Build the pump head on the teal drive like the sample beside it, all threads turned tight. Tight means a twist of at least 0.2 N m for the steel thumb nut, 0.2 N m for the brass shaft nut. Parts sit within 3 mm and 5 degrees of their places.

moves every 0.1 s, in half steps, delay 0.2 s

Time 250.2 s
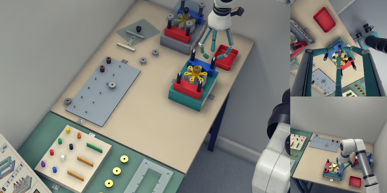C552 R572818544501600496494497400034t500477700i520512700m480511700e657769553

R387502603505498504500e408470510
R387510603507498505500e403478509
R386512604507498505500e398480504
R386514604508498507500
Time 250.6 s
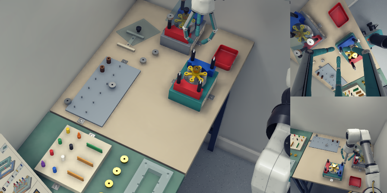C552 R557814559500600497494497400034t500477700i520512700m480511700e643761555

R386514604508498507500
R386514604508498507500
R384516605508498507500
R386522604
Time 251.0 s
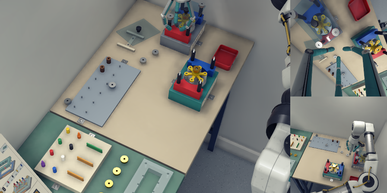C552 R538816576497600500496500400034t500477700i520512700m480511700e626758555

R390538600507500505500
R399560590507500505500
R417582574507498505500
R443598551507498505500
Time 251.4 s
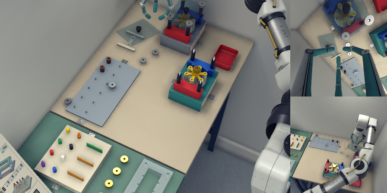C552 R519819594495600502496502400034t500477700i520512700m480511700e602759551

R469596530
R487580514
R497554504504500503500
R501530497
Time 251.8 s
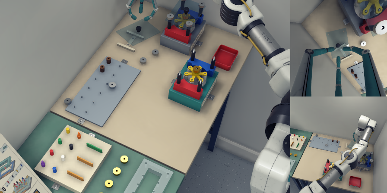C552 R508834604493600505497505400034t500477700i520512700m480511700e585768546

hold
hold
R502498495
hold
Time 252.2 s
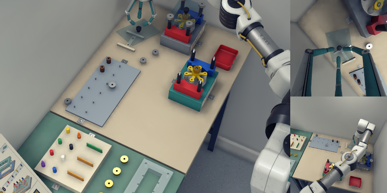C552 R507841606492599506497506400034t500477700i520512700m480511700e585771547

R502500495
R502516495
R503536496
R503552496
R503554496
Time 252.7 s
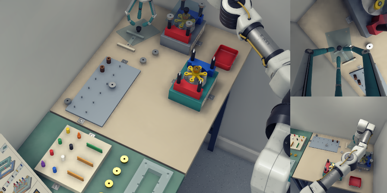C552 R507842606492599506497506400034t500477700i520512700m480511700e585771547

R501536497
R503518496
hold
hold
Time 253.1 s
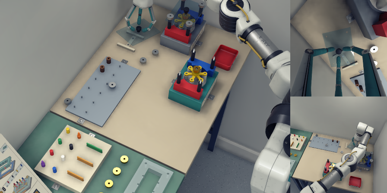C552 R507850606492599506497506400034t500477700i520512700m480511700e585776547

hold
Rt500505500i495497500m505497500
hold
Rt500505500i495497500m505497500
Rt500505500i496498500m504498500
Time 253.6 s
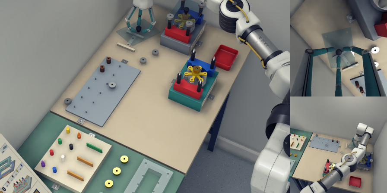C552 R507851606492599506497506400031t500478700i519511700m481511700e585776547

Rt500507498i491495497m509495497
Rt500516494i479488491m520489491
R502486495t500517493i477487489m523487489
R502468495t500517494i477487490m523487490
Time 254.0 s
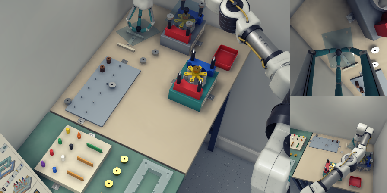C552 R507851606492599506497506400019t500484699i514508700m486508700e585776547

R502436495502498499500t500520493i472484487m528484487
R503402494502496499500t500521492i471483486m529483486
R503370494502494499500t500522491i468482484m532481484
R502346492504490500500t500523490i467481483m533481483
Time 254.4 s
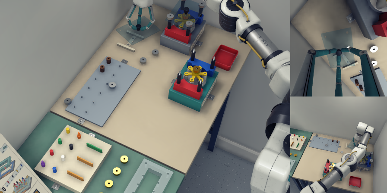C552 R507849606492599506497506400015t500487698i513507699m487507699e585774547

R508336482504488500500
R521338464504486500500t500523491
R541364444504484498500
R557404424504484498500e603444527
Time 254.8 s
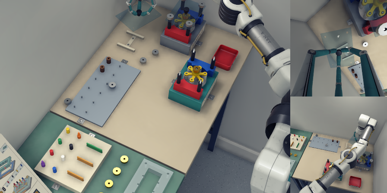C552 R507826606492599508502508400015t500487697i512507699m488508699e584764545

R568442407504486498500
R578474388504486498500
R589494373504484498500
R595506363504482498500
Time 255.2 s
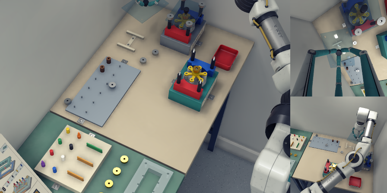C552 R514807596491599510511511401015t500487697i512507699m488508699e599753549

R598510357504482498500
R600514356503482496500e609518512
R600516356503482496500e601520507
R600514356503482496500e592520503
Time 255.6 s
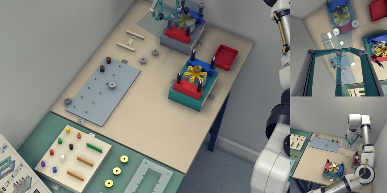C552 R528808575491599512520514403015t500487697i512507699m488508699e621753553

R600516356503484496500e581520500
R593514364501488497500
R585514375500490496500
R571510399500492496500t500522492i466482483m533480483
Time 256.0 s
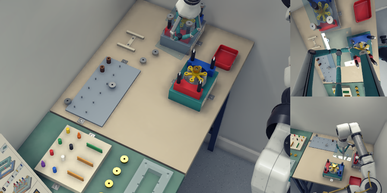C552 R544810553491599514529517406015t500487697i512507699m488508699e637756554

R553506424
R533502451499496498500
hold
hold
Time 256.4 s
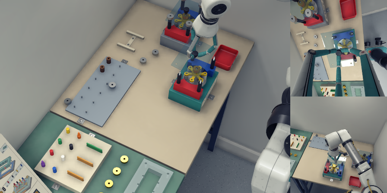C552 R557812535492598515534517408015t500487698i512508699m487507699e644758554

hold
hold
R500500500492498498500
R499502503486494496500
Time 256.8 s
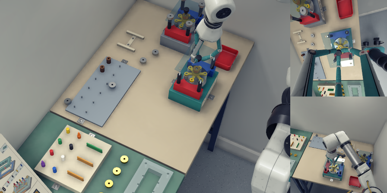C552 R559813532492599514535516408015t500487698i512508699m487507699e645758554

R500508504484494495500
R499510503486494496500t500522492m534481482
R502514499
R501514497
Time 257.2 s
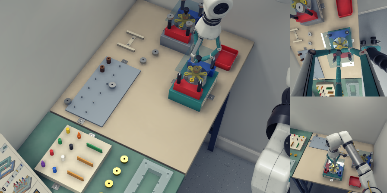C552 R559814533493599509537510408015t500487698i512508699m487507699e646759554

R501516497
R501514497
hold
hold
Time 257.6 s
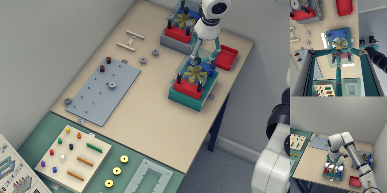C552 R559817533494600505539507408015t500487698i512508699m487507699e646761554

hold
hold
R501510497
R501520497
R499520498
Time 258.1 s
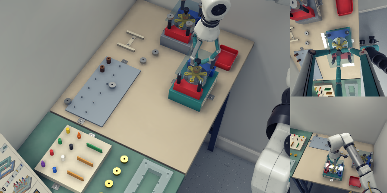C552 R559818533494600505539507408015t500487698i512508699m487507699e646761554

R498512496
hold
R501500493
R503500496
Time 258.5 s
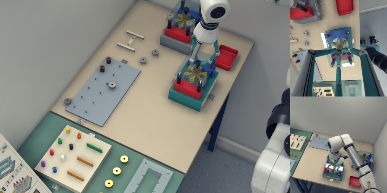C552 R559821533494600505539507408015t500487698i512508699m487507699e646763554

hold
hold
R501500497
hold
Rt500521492i467481483m535482482
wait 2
Rt500511497i482490493m518490493
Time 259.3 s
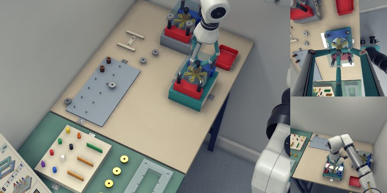C552 R559821533494600505539507408015t500487698i512507699m487507699e647763554

Rt500501500i499500500m500500501
Rt500499500i501501500m499500500
Rt500499500i501501500m499501500
R500500496t500498499i501501499m499501499
Rt500498500i502501500m498501500
Rt500492501i507504500m494504500
Ri506503500
Ri504502500m496502500
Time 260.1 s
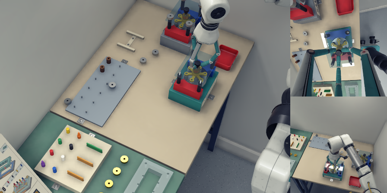C552 R559821533494600505539507408022t500483698i515509699m484509699e646763554

hold
R501488497
R501472497500498500500
R489448497502486499500e489476497
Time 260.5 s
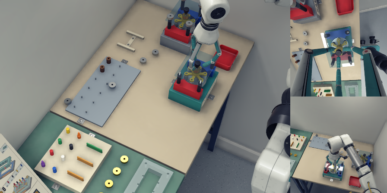C552 R559821533494600505539507408035t500477699i520512699m479512699e646763554

R471428497501470497500
R439436496503450496500
R402470495502428495500
R380512496503414494500
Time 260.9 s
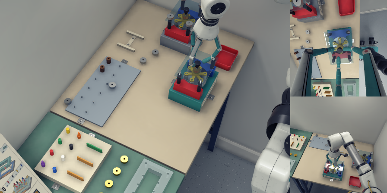C552 R557815533494600505545507411035t500476699i520512699m479512699e644759554

R373540495503404494500
R377554495502400495500e392502497
R384556496502398495500e397510494
R390556498501398497500e401512489
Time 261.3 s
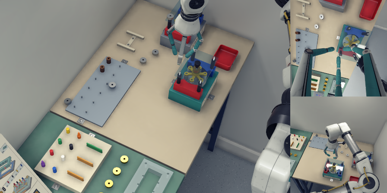C552 R540814533496600504578505438035t500476699i520512699m479512699e627754554

R392558497501398497500
R392558497501398497500
R389558496501398497500
R384560496501400497500
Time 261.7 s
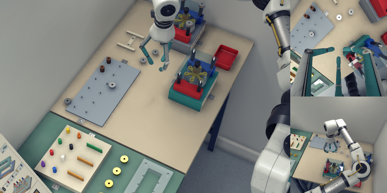C552 R522823533498600502600502491035t500476699i520512699m479512699e609756552

R377564495499400498500
R377564495499406498500
R384562496500418500500
R402552495500436500500
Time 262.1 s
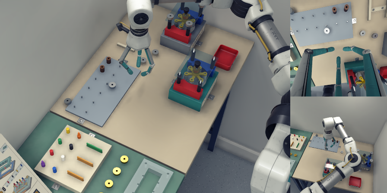C552 R503833533500600501589500545035t500476699i520512699m479512699e591761548

R426540497501456502500
R451524497501474502500
R474512498
hold
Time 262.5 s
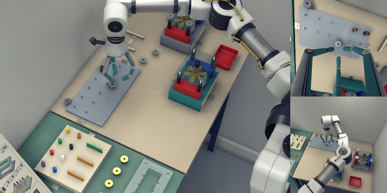C552 R487842533501600500566499575035t500476699i520512699m479512699e574767540

hold
hold
hold
R501516497
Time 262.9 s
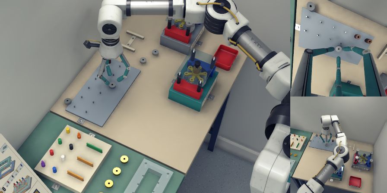C552 R482845533500600500560499580035t500476699i520512699m479512699e571768538

R501536497
R501552497498498501500
R501554497
R503538496
hold
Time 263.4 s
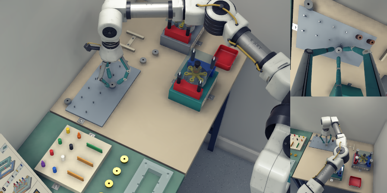C552 R482849533500600500560500580035t500476699i520512699m479512699e571771538

hold
hold
hold
Rt500504500i497498500m504498500
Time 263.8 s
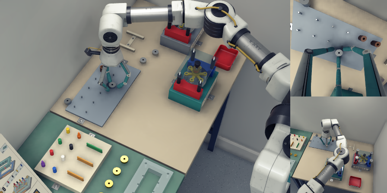C552 R482854532500600500559500580035t500476699i520512699m479512699e571773539

hold
Rm504498500
Rt500503500i497498500m504498500
Rt500500501i500499500m501500500
Rt500505499i493496498m507496498
